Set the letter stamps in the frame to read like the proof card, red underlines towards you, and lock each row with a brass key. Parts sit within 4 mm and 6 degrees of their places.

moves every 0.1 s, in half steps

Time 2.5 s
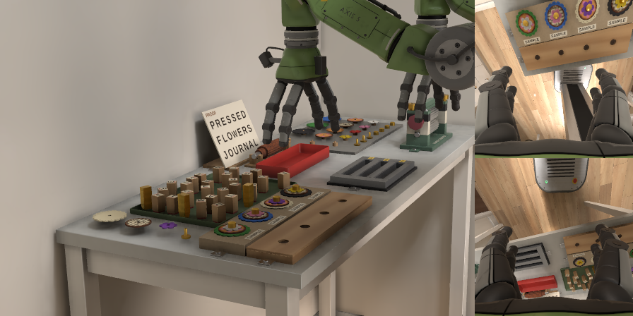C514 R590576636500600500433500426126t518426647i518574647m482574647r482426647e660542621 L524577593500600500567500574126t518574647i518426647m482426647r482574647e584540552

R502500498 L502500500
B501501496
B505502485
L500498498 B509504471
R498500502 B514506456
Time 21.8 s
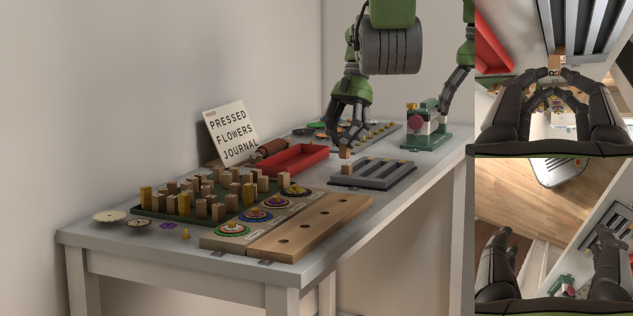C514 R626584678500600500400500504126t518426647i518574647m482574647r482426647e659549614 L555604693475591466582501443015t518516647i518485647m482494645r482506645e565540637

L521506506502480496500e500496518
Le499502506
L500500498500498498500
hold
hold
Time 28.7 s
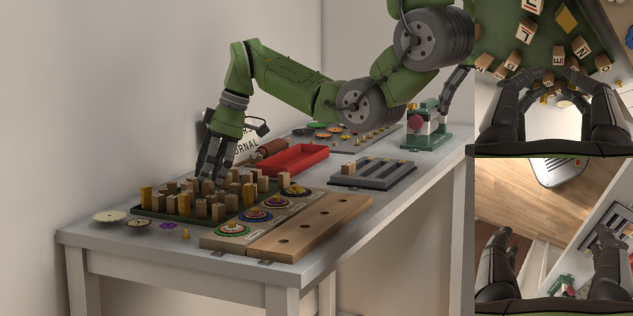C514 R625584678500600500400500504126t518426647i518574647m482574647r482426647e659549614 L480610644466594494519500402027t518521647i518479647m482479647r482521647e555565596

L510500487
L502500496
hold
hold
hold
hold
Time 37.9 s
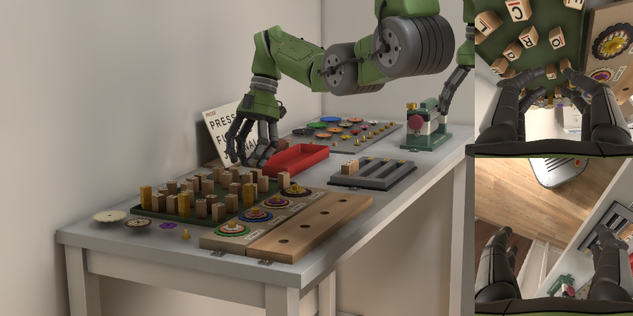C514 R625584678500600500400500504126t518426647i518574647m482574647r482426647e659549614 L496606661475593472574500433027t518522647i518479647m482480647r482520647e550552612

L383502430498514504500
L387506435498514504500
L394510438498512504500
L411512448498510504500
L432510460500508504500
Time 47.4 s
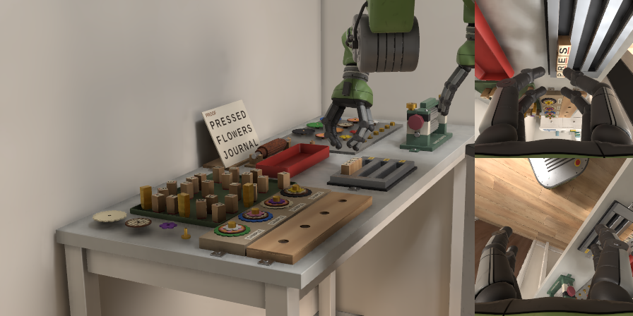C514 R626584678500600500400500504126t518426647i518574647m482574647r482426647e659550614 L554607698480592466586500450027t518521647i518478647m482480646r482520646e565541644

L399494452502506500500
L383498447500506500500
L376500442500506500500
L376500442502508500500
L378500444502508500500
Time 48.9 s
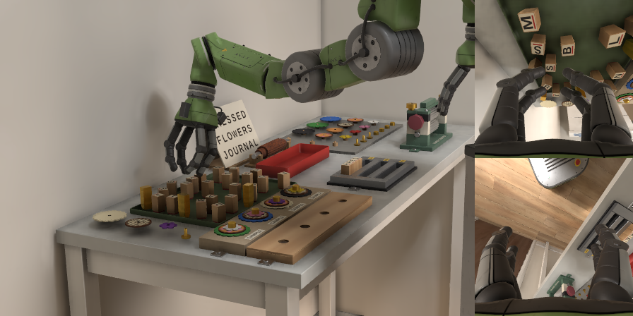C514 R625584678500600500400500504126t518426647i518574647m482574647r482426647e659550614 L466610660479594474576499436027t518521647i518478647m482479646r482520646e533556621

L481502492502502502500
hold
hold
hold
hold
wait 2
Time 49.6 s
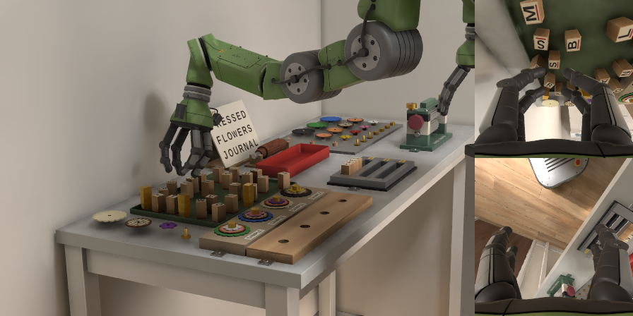C514 R625584678500600500400500504126t518426647i518574647m482574647r482426647e659550614 L464610660478594474576500435027t518521647i518478647m482479646r482520646e532556620

hold
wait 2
Re500498500 L502510498e500512500
L502522498
L502526498
L502522500t500497500i500504500m500502501r500498501
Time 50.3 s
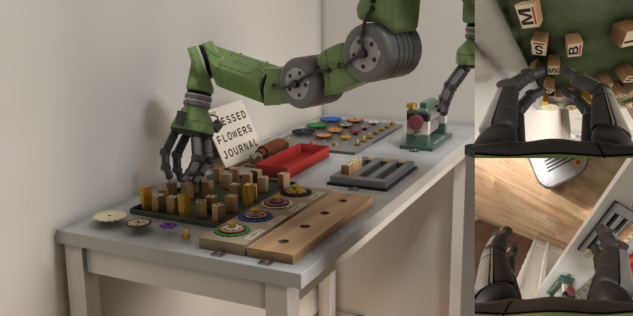C514 R625584678500600500400500504126t518426647i518574647m482574647r482426647e659549614 L464614660478594474576500435027t518521647i518478647m482479646r482520646e532558620

L502516500t500495500i500506500m500504501r500496501
Lt500495500i500506500m500504500r500495500
L502500498t500495500i500506500m500506500r500494500
Lt500500499i500501500m500506500r500494500
Li500501499m500505500r500494500
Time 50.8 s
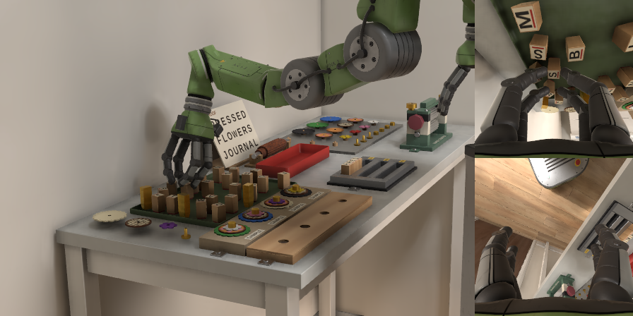C514 R625584678500600500400500504126t518426647i518574647m482574647r482426647e659549614 L464616660478594474576500435018t518517647i518483648m482487647r482513647e532559620

Lm500506500r500494500
Lm500506499r500494499
Lt500501501m500506500r500494500
Lm500505500
Lt500497499i500506498m500504498r500496498
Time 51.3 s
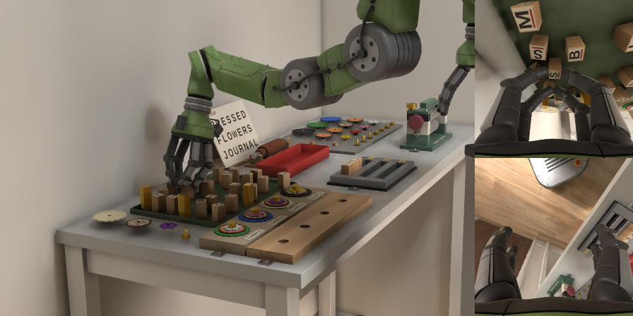C514 R625584678500600500400500504126t518426647i518574647m482574647r482426647e659549614 L464616660478594474576500435020t518519647i518483647m482493647r482507647e532559620

Lt500492497i500512496m500510495r500490495
L500492498t500489496i500515495m500514493r500486493
L500484498m500513494
L502464500
L508446501
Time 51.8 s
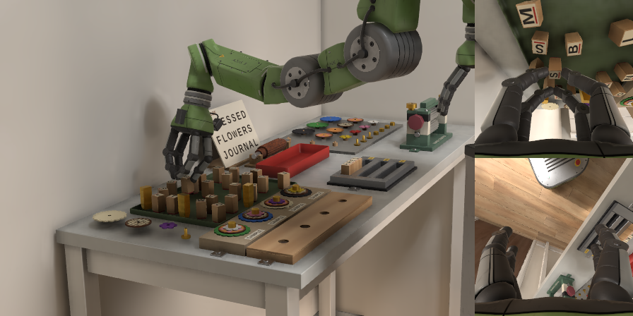C514 R625584678500600500400500504126t518426647i518574647m482574647r482426647e659549614 L464611660478594475576501435015t518517646i518486646m482494646r482505646e532558620

L519438508
L536442516
L565460529500496500500
L590478540500494498500
L609492551498494498500
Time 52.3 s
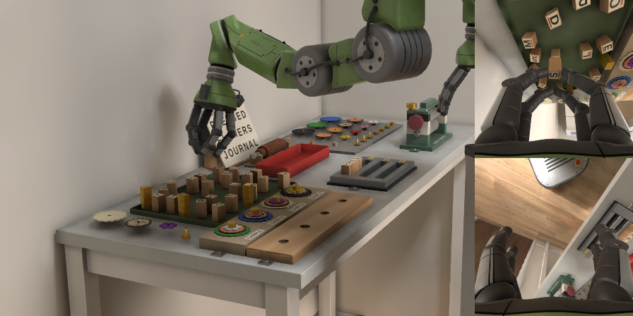C514 R625584678500600500400500504126t518426647i518574647m482574647r482426647e659549614 L480601667478594475577501437015t518517646i518486646m482494646r482505646e537553621

L620496558498492500500
L626500559500492500500e542484519
L628500559500492498500e540484523
L626500559500492498500
L626502561500492498500
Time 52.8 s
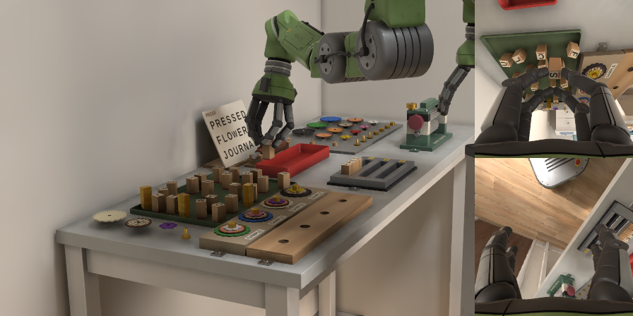C514 R625584678500600500400500504126t518426647i518574647m482574647r482426647e659549614 L512600682479594472581501442015t518517646i518486646m482494646r482505646e548548626

L626502559500492498500
L626500559500492498500
L626500559500492498500e539474549
L626502561502492498500
L622510558502492498500
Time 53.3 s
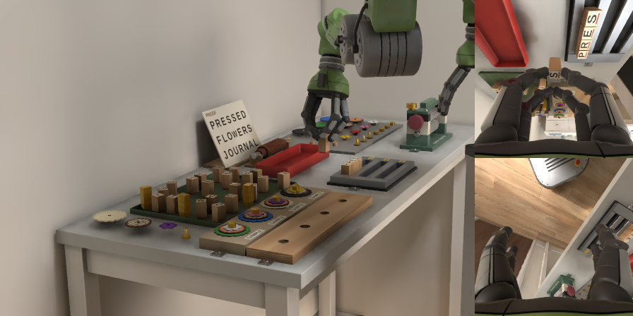C514 R626584678500600500400500504126t518426647i518574647m482574647r482426647e659549614 L545601698481594471585501448015t518517646i518486646m482494646r482505646e559541637

L615516553500494498500
L594518543500496498500e537492550
L571516532502496498500e528508535
L542512519e518510522
L519506508502498498500e509504511
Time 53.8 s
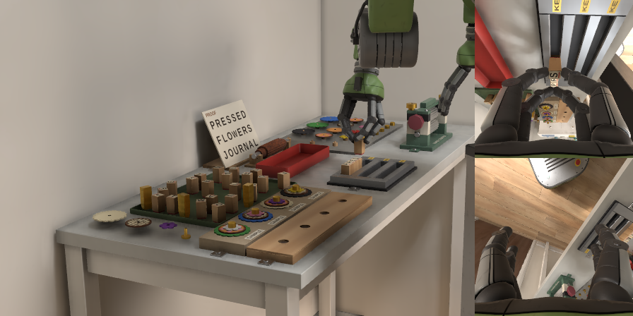C514 R626584678500600500400500504126t518426647i518574647m482574647r482426647e659550614 L565605707483594470587500451015t518517646i518486646m482494646r482505646e568539649

L506502501
hold
Lt500491497i500514494
hold
hold
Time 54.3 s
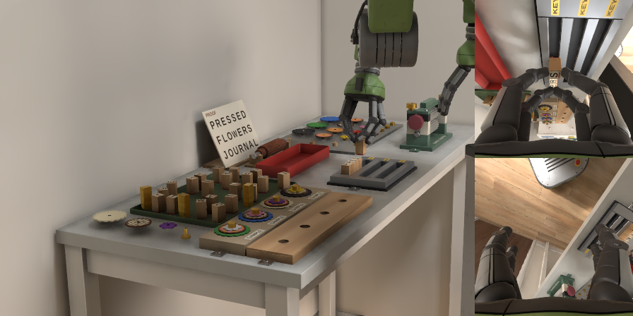C514 R626584678500600500400500504126t518426647i518574647m482574647r482426647e659550614 L565606707483594470587500451015t518517646i518486646m482494646r482505646e568539649

hold
hold
L498500498
L496500498
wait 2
L500498496
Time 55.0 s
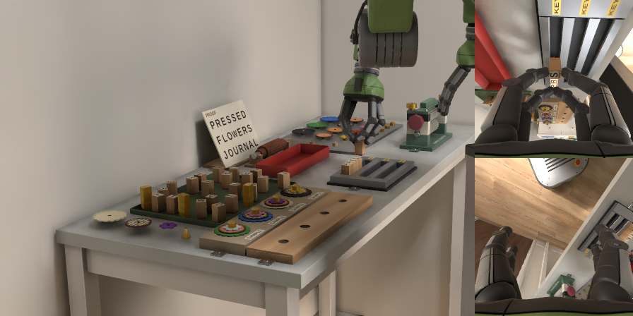C514 R626584678500600500400500504126t518426647i518574647m482574647r482426647e659550614 L565606707483594471587500451015t518517646i518486646m482494646r482505646e568539649

hold
L500506500498500502500
L500516502496498504500
L500524502
L500528498
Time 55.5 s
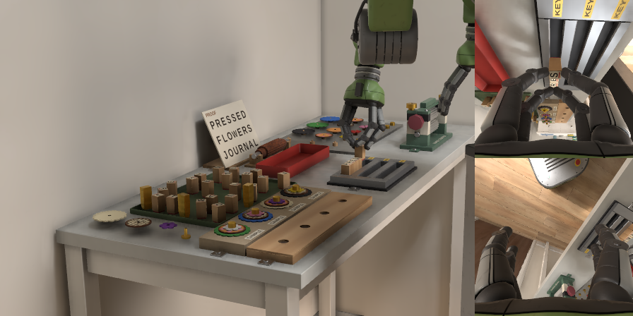C514 R626584678500600500400500504126t518426647i518574647m482574647r482426647e659550614 L565610707482593468588500452015t518517646i518486646m482494646r482505646e568539651

L498526498500500500500
L498524496
L498518496
L497514494
L497508494
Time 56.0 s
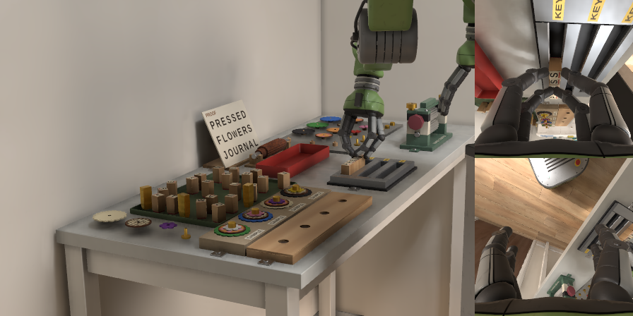C514 R626584678500600500400500504126t518426647i518574647m482574647r482426647e659550614 L565615707482593468588500452015t518517646i518486646m482494646r482505646e568542651

L497504494
hold
hold
hold
L500502498t500495498i500507497m500506497r500493497
Lt500501500i500501500m500501500r500499500
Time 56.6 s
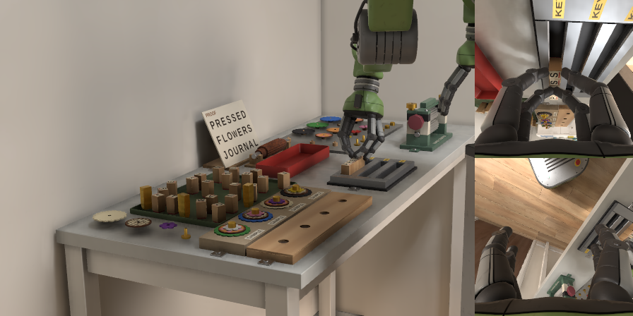C514 R626584678500600500400500504126t518426647i518574647m482574647r482426647e659550614 L564616707482593468588500452016t518517646i518486646m482494646r482505646e568543651

Li500499500m500499500r500501500
Lt500501500i500498500m500499500r500502500
L498494498t500502500i500498500m500498500r500502500
L498488498t500503500i500497500m500497500r500503500
L498482498t500506500i500495500m500490500r500510500
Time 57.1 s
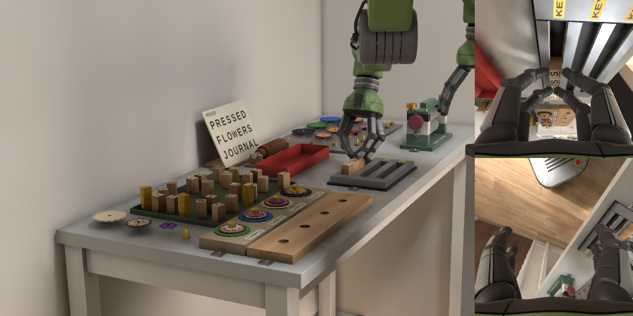C514 R626584678500600500400500504126t518426647i518574647m482574647r482426647e659550614 L564615707482593468588500452022t518520647i518483646m482491647r482508647e568542651

L498480496t500503500i500496500m500488500r500513500
L489470493t500501500
L474462485500498500500t500497500
L450468476500494500500e474498477
L425482465500490500500e465508470
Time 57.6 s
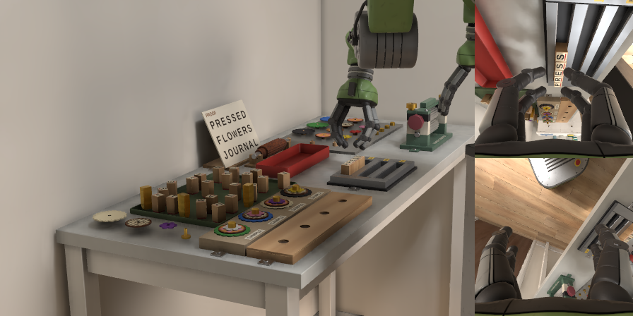C514 R626584678500600500400500504126t518426647i518574647m482574647r482426647e659550614 L559607704483593468588500453027t518522647i518479647m482479647r482521647e565540647

L402492455500488500500e456516463
L387496449500488500500e450518460
L381500446500486500500e450518462
L379500446500486500500e451516466
L380500444500486500500e451514468
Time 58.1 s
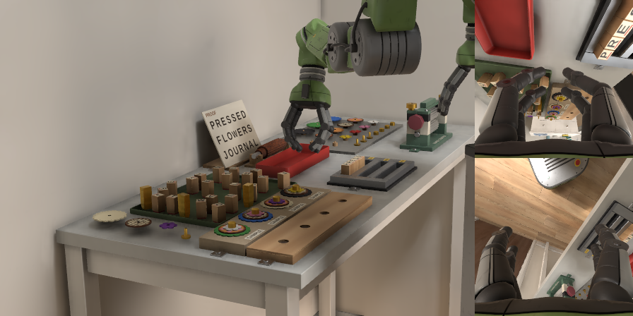C514 R625584678500600500400500504126t518426647i518574647m482574647r482426647e659550614 L530607692488594467593500464026t518521647i518479647m482479647r482521647e552545637

L381498444500486502500e453510475
L380498444500486502500e452510478
Re500498502 L379498446500488502500e449512484
L381500446500488500500e447510488
L381498448502486500500e445506492
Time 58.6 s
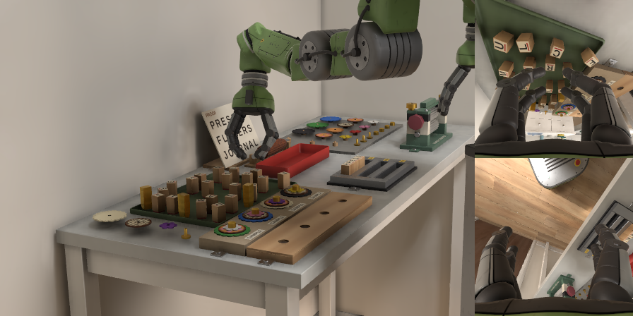C514 R625584678500600500400500504126t518426647i518574647m482574647r482426647e659550614 L498607678492594466597499476026t518521647i518479647m482479647r482521647e539548631

L379500446502486502500
L381502446500486502500
L385504449500488502500
L393508454502488502500
L414512462502490502500
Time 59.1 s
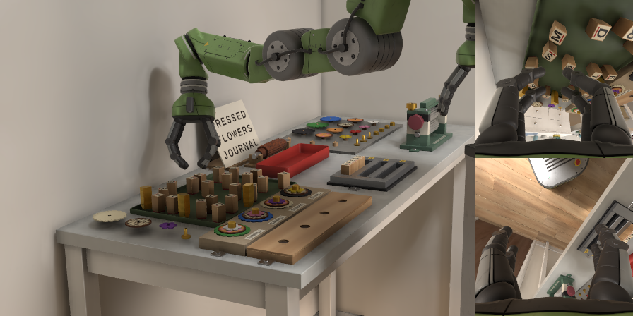C514 R625584678500600500400500504126t518426647i518574647m482574647r482426647e659550614 L467608665497594466599499489026t518521647i518479647m482479647r482521647e522546630

L437510471502494502500
L464504484
L485502492500498502500
hold
hold
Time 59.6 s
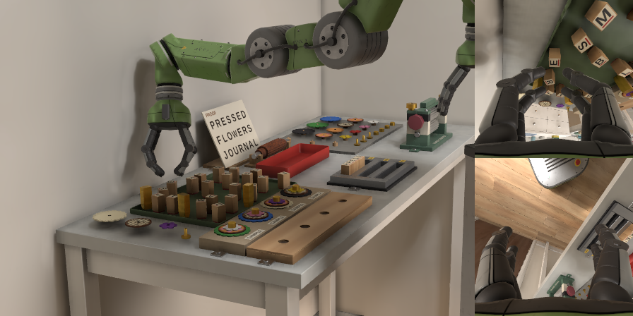C514 R625584678500600500400500504126t518426647i518574647m482574647r482426647e659550614 L457610661498594466600499493026t518521647i518479647m482479647r482521647e516545630

hold
hold
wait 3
L504496500
hold
L504498498
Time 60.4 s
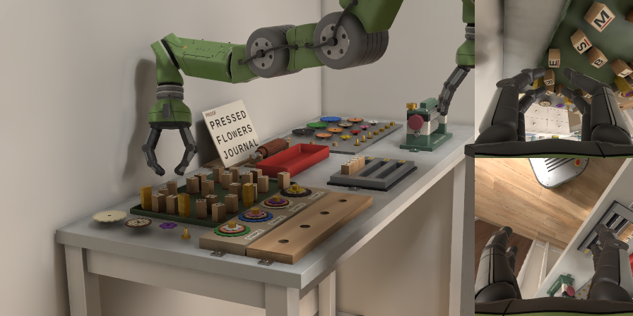C514 R625584678500600500400500504126t518426647i518574647m482574647r482426647e659550614 L457610661498594466600500493026t518521647i518479647m482479647r482521647e516545631

hold
hold
L502508500
L502520500
L502524500
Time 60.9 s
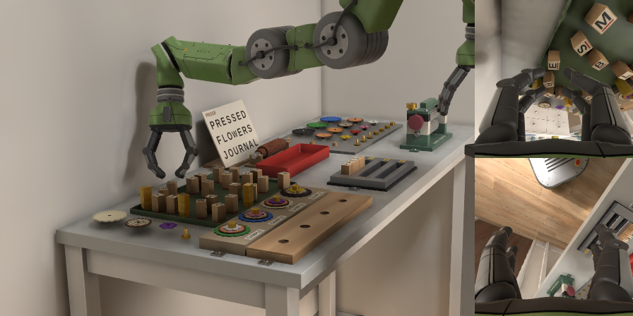C514 R625584678500600500400500504126t518426647i518574647m482574647r482426647e659550614 L458612661498594466600500493026t518521647i518479647m482479647r482521647e516546631

L502522498t500497500i500503500m500503500r500497500
L502516498t500495500i500505500m500505500r500495500
Lt500495500m500505500r500495500
Lt500495500i500505500m500505500r500495500
L502498498t500499500i500501500m500505500r500495500
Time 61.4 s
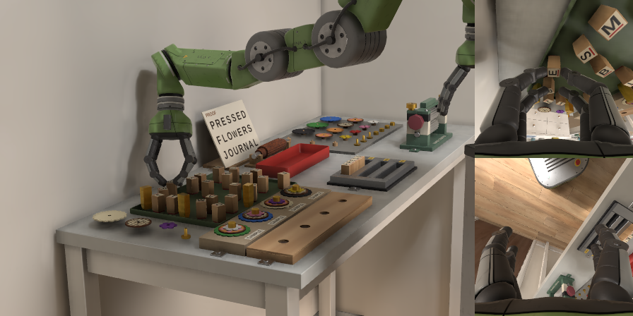C514 R625584678500600500400500504126t518426647i518574647m482574647r482426647e659550614 L457616661498594466600500493018t518516647i518483647m482484647r482516647e516547631

Lt500501500m500505500r500495500
Lm500505500r500495500
Lm500505500r500495500
Lm500505500r500495500
Lm500505500r500494500
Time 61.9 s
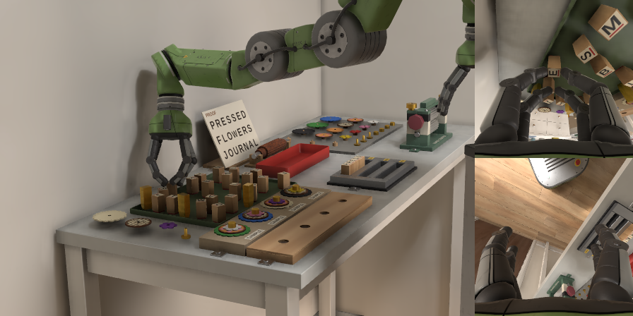C514 R625584678500600500400500504126t518426647i518574647m482574647r482426647e659550614 L457616661498594466600500493019t518517647i518483647m482491647r482509647e516547631

Lt500497499i500504499m500503499r500497499
Lt500493497i500509497m500507496r500493496
L502492498t500490497i500514495m500511494r500489494
L502484498t500490497m500511494r500489494
L504466500i500514495m500511495
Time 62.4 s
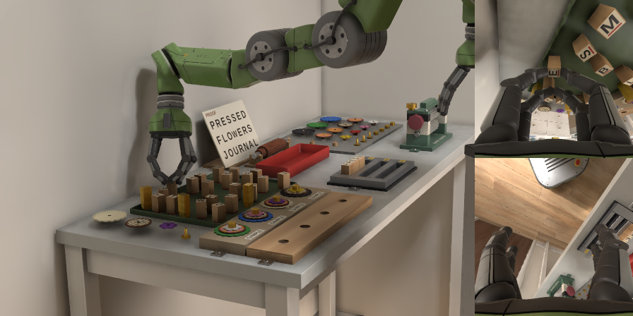C514 R625584678500600500400500504126t518426647i518574647m482574647r482426647e659550614 L457615661498594466600500493016t518515647i518484646m482494646r482506646e516546631

L508448501r500489495e506492499
L517438506500502500500m500511495
L535442512500504500500t500491496
L562458525500506500500
L585476536500508500500
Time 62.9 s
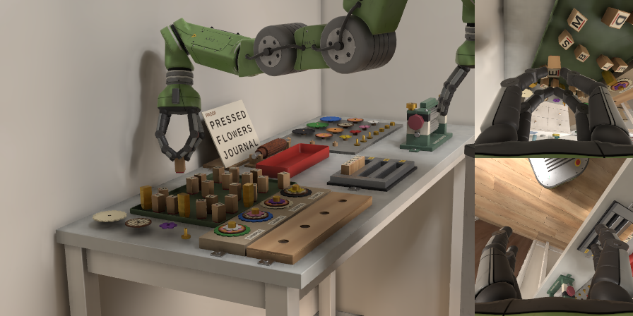C514 R625584678500600500400500504126t518426647i518574647m482574647r482426647e659550614 L464602664496594467599500490015t518515646i518484647m482494646r482506646e521544630

L604490546498512500500
L617496553498514500500
L625498554500514498500
L625500554500512498500
L625500554500512498500
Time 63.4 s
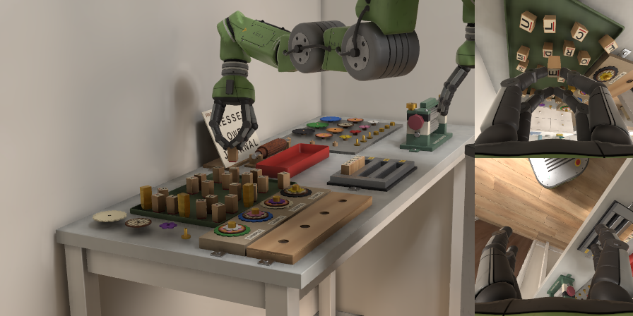C514 R625584678500600500400500504126t518426647i518574647m482574647r482426647e659550614 L494600678492594467598501478015t518515646i518484647m482494646r482506646e537543631

L624500556498514498500
L625500554498514498500
L624500556500514498500
L624500556502512498500e547490529
L623500554500512500500e547496533
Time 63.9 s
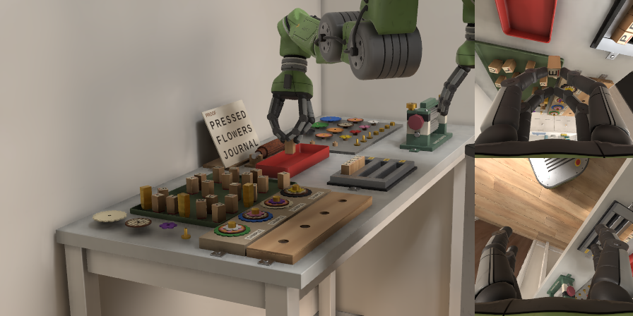C514 R625584678500600500400500504126t518426647i518574647m482574647r482426647e659550614 L526600692488594468594500466015t518515646i518484647m482494646r482506646e551539637

L623502554500514500500e548494540
L621504554500514498500e549490544
L617510551502512498500e549490546
L609514549502512498500e547492546
L588518538500510498500
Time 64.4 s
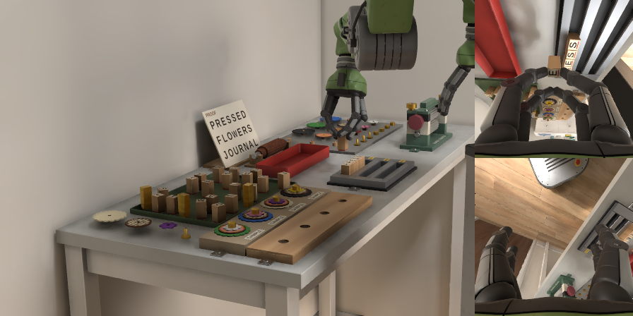C514 R626584678500600500400500504126t518426647i518574647m482574647r482426647e659550614 L557603706484594469589501455015t518515646i518484647m482494646r482506646e564537648

L567516530502508498500
L538512516
L517506506502502498500
hold
hold
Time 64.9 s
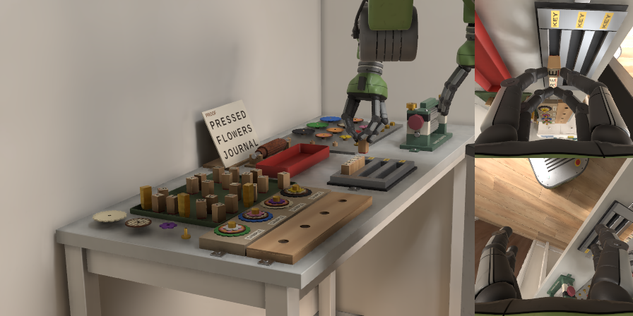C514 R626584678500600500400500504126t518426647i518574647m482574647r482426647e659550614 L567606711483594470587500451015t518515646i518484647m482494646r482506646e569536653

L498498498
hold
hold
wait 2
L496500496
hold
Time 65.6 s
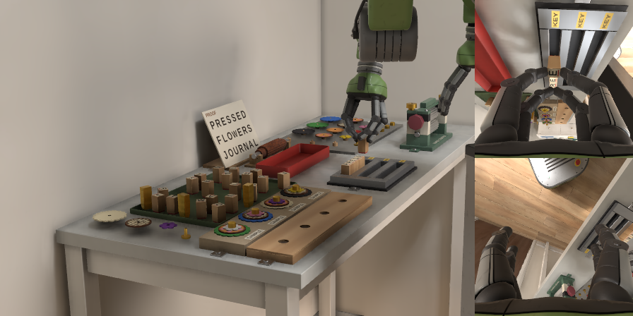C514 R626584678500600500400500504126t518426647i518574647m482574647r482426647e659550614 L567606710484594471587500451015t518515646i518484647m482494646r482506646e569537653

hold
hold
L500506498
L500516496
L500524496
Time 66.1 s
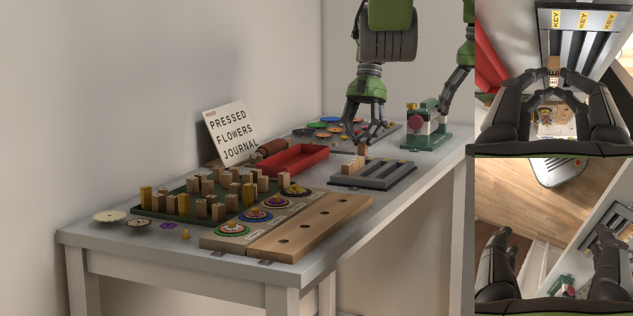C514 R626584678500600500400500504126t518426647i518574647m482574647r482426647e659550614 L567608710484594471587500451015t518515646i518484647m482494646r482506646e569537653

L498528496
L498526498
L498524498
L500520496
L499514494
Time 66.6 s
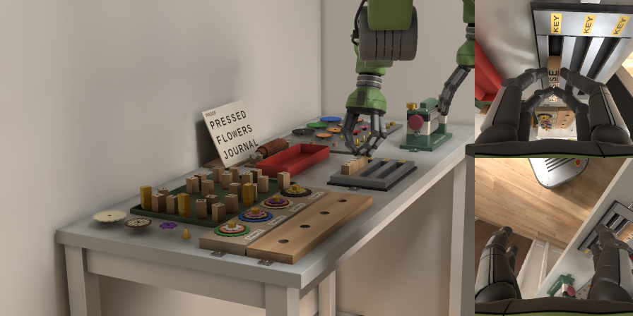C514 R626584678500600500400500504126t518426647i518574647m482574647r482426647e659550614 L567615710483594470587500451015t518515646i518484647m482494646r482506646e569541653

L499508494
L496504496
hold
hold
hold
L498500496t500496499i500507498m500506498r500494498
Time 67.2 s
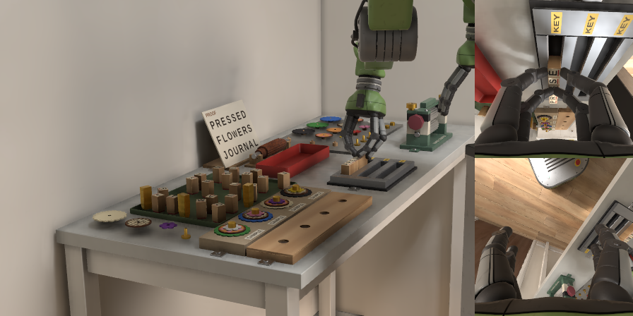C514 R626584678500600500400500504126t518426647i518574647m482574647r482426647e659550614 L566616710484594471587500451015t518515646i518484647m482494646r482506646e569541653

L500502496t500499500i500501500m500501500r500499500
Lt500501500i500499500m500499500r500501500
L498500496t500502500i500498500m500499500r500502500
L498494496t500502500i500498500m500498500r500502500
L498488498t500503500i500498500m500497500r500503500
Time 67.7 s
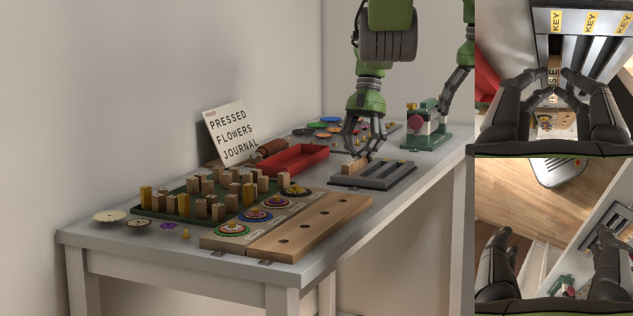C514 R626584678500600500400500504126t518426647i518574647m482574647r482426647e659550614 L566615709483594470587500451021t518518647i518482647m482492646r482508646e569541652

L500484498t500505500i500495500m500489500r500511500
L498480498t500503500i500497500m500488500r500512500
L489470493t500501500i500499500
L473460487500498500500e487492487
L450468476500496500500e476502477
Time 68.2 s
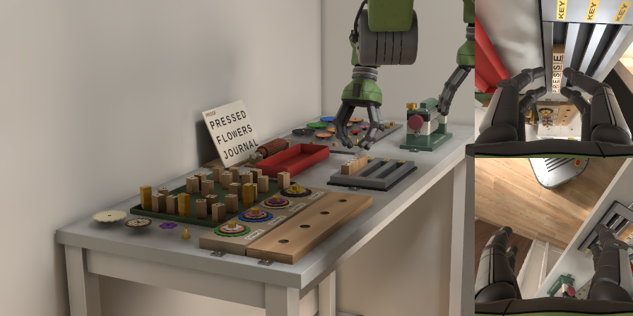C514 R626584678500600500400500504126t518426647i518574647m482574647r482426647e659550614 L563608708484594471588500452027t518522647i518479647m482480646r482520646e567540650

L427480466500494500500e465512470
L404492455498490500500
L389498451498490500500
L381500448500490502500
L381498446500488502500
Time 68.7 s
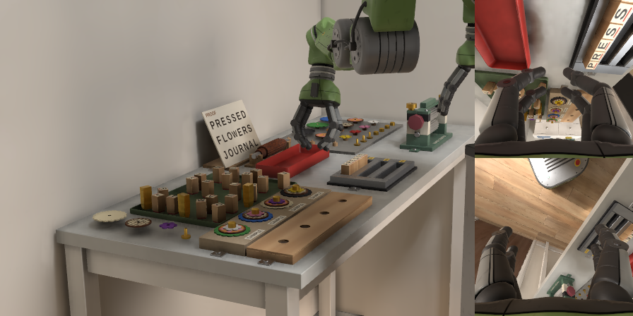C514 R625584678500600500400500504126t518426647i518574647m482574647r482426647e659550614 L536607697487594470592500460027t518521647i518479647m482480646r482520646e556543640

L381498446500488502500e453516469
L379498446500490500500e453518475
Re500498502 L379502446498490500500e452518478
L383502449498490502500
L387506449500490502500
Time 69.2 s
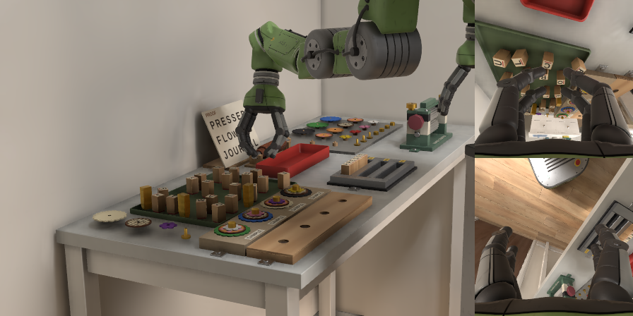C514 R625584678500600500400500504126t518426647i518574647m482574647r482426647e659550614 L504607683490594468595499469027t518521647i518479647m482480646r482520646e543547634

L395510452500490502500
L416512462500492502500
L439510473500494502500
L464506484
L483502490
